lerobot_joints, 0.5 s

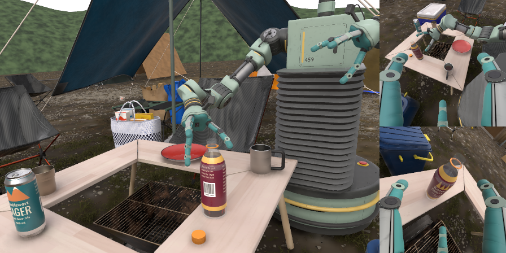R joints 43 28 -19 70 84 -70 73, 710 -241 540, 64 52 -57, 63 -78 0, 142, tips 0 -82 147, 71 41 147, -71 41 147. L joints 62 44 -38 141 -127 86 -65, 405 53 770, 36 -75 -55, -69 -61 38, 142, tips 0 82 147, 71 -41 147, -71 -41 147. Torso joints 20. Camera 1338 114 796, -82 -51 -26, -52 85 -6
{"right_j1.pos": 42.8, "right_j2.pos": 28.0, "right_j3.pos": -19.3, "right_j4.pos": 70.4, "right_j5.pos": 84.3, "right_j6.pos": -69.6, "right_j7.pos": 72.9, "right_grip.pos": 100, "right_thumb_x.pos": 0.0, "right_thumb_y.pos": -81.8, "right_thumb_z.pos": 146.7, "right_index_x.pos": 70.7, "right_index_y.pos": 40.8, "right_index_z.pos": 146.7, "right_middle_x.pos": -70.7, "right_middle_y.pos": 40.8, "right_middle_z.pos": 146.7, "left_j1.pos": 62.4, "left_j2.pos": 44.1, "left_j3.pos": -38.5, "left_j4.pos": 141.3, "left_j5.pos": -127.0, "left_j6.pos": 86.3, "left_j7.pos": -64.6, "left_grip.pos": 100, "left_thumb_x.pos": 0.0, "left_thumb_y.pos": 82.0, "left_thumb_z.pos": 146.6, "left_index_x.pos": 71.1, "left_index_y.pos": -41.0, "left_index_z.pos": 146.5, "left_middle_x.pos": -71.1, "left_middle_y.pos": -41.1, "left_middle_z.pos": 146.5, "t1.pos": 20.5}

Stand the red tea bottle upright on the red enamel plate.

{"right_j1.pos": 47.5, "right_j2.pos": 18.4, "right_j3.pos": -20.9, "right_j4.pos": 55.3, "right_j5.pos": 72.0, "right_j6.pos": -57.7, "right_j7.pos": 69.4, "right_grip.pos": 92, "right_thumb_x.pos": 0.0, "right_thumb_y.pos": -74.5, "right_thumb_z.pos": 146.8, "right_index_x.pos": 62.7, "right_index_y.pos": 36.6, "right_index_z.pos": 146.9, "right_middle_x.pos": -62.7, "right_middle_y.pos": 36.7, "right_middle_z.pos": 146.9, "left_j1.pos": 62.3, "left_j2.pos": 44.1, "left_j3.pos": -38.5, "left_j4.pos": 141.3, "left_j5.pos": -127.0, "left_j6.pos": 86.3, "left_j7.pos": -64.6, "left_grip.pos": 100, "left_thumb_x.pos": 0.0, "left_thumb_y.pos": 82.0, "left_thumb_z.pos": 146.6, "left_index_x.pos": 71.1, "left_index_y.pos": -41.0, "left_index_z.pos": 146.5, "left_middle_x.pos": -71.1, "left_middle_y.pos": -41.1, "left_middle_z.pos": 146.5, "t1.pos": 20.4}
